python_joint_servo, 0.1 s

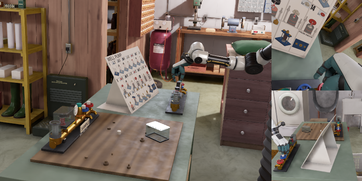R joints 14 44 82 17 -71 46, 467 -591 977, 0 0 -100, 65 -76 0, 11, tips 15 28 124, 15 66 126, 6 43 73, -10 40 65, -22 40 58. Torso joints 446. Base. Camera 964 1350 1482, -12 -95 -28, -99 12 4
arm.servo_j([0.245, 0.774, 1.432, 0.298, -1.245, 0.805])
arm.gripper.move(0.011)
arm.move_thumb(0.015, 0.028, 0.124)
arm.move_index(0.015, 0.066, 0.126)
arm.move_middle(0.006, 0.043, 0.073)
arm.move_ring(-0.010, 0.040, 0.065)
arm.move_little(-0.022, 0.040, 0.058)
torso.move(0.446)
base.move(0.000, 0.000, 0.000)

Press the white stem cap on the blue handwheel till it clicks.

arm.servo_j([0.242, 0.761, 1.410, 0.288, -1.224, 0.803])
arm.move_thumb(0.015, 0.029, 0.124)
arm.move_index(0.016, 0.065, 0.125)
arm.move_middle(0.006, 0.044, 0.074)
arm.move_ring(-0.010, 0.040, 0.066)
arm.move_little(-0.022, 0.040, 0.059)
